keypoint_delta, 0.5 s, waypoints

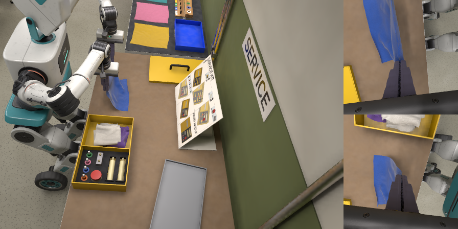R -194 971 934, 0 99 13, -100 0 -1, 2. L -198 970 1143, 1 100 -7, -100 0 -2, 2. Base. Camera 1131, 10 77 63, 99 -13 0

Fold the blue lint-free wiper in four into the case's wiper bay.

R461535498495500502504499502 L461533499504501502495501502 B500500500
